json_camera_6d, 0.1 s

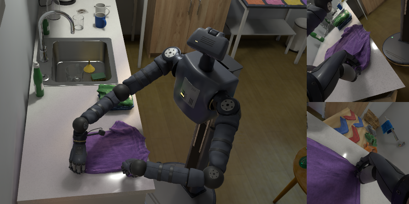R -342 322 1724, -11 74 66, 4 67 -74, 1, tips 16 43 120, 21 59 124, 4 59 124, -12 58 122, -28 59 109. L -96 353 1728, -12 74 66, 26 67 -70, 0, tips 16 -45 119, 21 -59 123, 4 -59 123, -13 -60 122, -28 -62 110. Base. Camera 1434, 11 -74 -66
{"right": {"position": [-0.342, 0.322, 1.724], "rotation": [0.993, 0.056, 0.105, 0.041, 0.666, -0.744], "gripper": 0.001, "thumb": [0.016, 0.043, 0.120], "index": [0.021, 0.059, 0.124], "middle": [0.004, 0.059, 0.124], "ring": [-0.012, 0.058, 0.122], "little": [-0.028, 0.059, 0.109]}, "left": {"position": [-0.096, 0.353, 1.728], "rotation": [0.958, -0.092, 0.270, 0.261, 0.666, -0.698], "gripper": 0.000, "thumb": [0.016, -0.045, 0.119], "index": [0.021, -0.059, 0.123], "middle": [0.004, -0.059, 0.123], "ring": [-0.013, -0.060, 0.122], "little": [-0.028, -0.062, 0.110]}, "base": [0.000, 0.000, 0.000]}

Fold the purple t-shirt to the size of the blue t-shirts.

{"right": {"position": [-0.343, 0.323, 1.730], "rotation": [0.993, 0.054, 0.103, 0.040, 0.672, -0.739], "gripper": 0.001, "thumb": [0.017, 0.053, 0.116], "index": [0.021, 0.050, 0.122], "middle": [0.004, 0.055, 0.123], "ring": [-0.012, 0.056, 0.121], "little": [-0.028, 0.058, 0.109]}, "left": {"position": [-0.097, 0.355, 1.731], "rotation": [0.959, -0.093, 0.269, 0.261, 0.666, -0.699], "gripper": 0.000, "thumb": [0.017, -0.052, 0.117], "index": [0.021, -0.052, 0.122], "middle": [0.004, -0.057, 0.123], "ring": [-0.013, -0.058, 0.122], "little": [-0.028, -0.060, 0.110]}, "base": [0.000, 0.000, 0.000]}
